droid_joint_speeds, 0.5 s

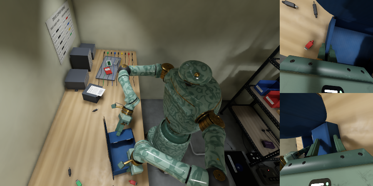R joints 103 25 -87 110 -149 75 91, 578 29 929, 57 43 -70, -11 -80 -59, 47. L joints 124 47 -111 104 -116 83 25, 584 234 896, 27 -3 -96, -14 -99 -1, 9. Torso joints 198. Base. Camera 696 425 1714, -34 -60 -73, -91 40 10

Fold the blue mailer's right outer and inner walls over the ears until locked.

[0.48, -0.69, -0.52, -0.58, 0.30, 0.67, -0.61, 0.60, 0.00, 0.00, 0.00, 0.00, 0.00, 0.00, 0.00, 0.94, -0.001, 0.000, 0.000, 0.000]
